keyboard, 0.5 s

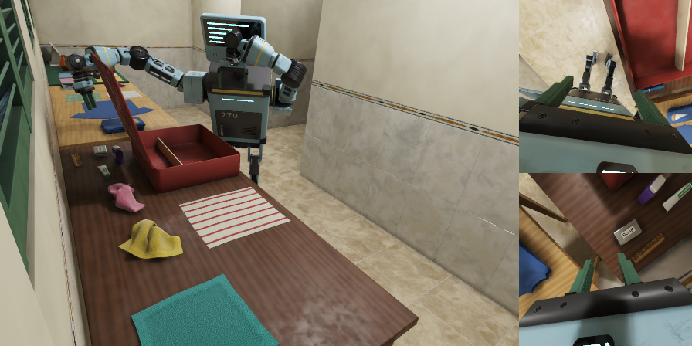R -800 439 1496, 24 97 -7, 11 -10 -99, 45. L -109 296 1486, 0 99 12, -100 0 4, 110. Base. Camera 654, 3 45 89, 100 -6 0

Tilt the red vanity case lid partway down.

R> d20 r15 s8 k3 e11 l15
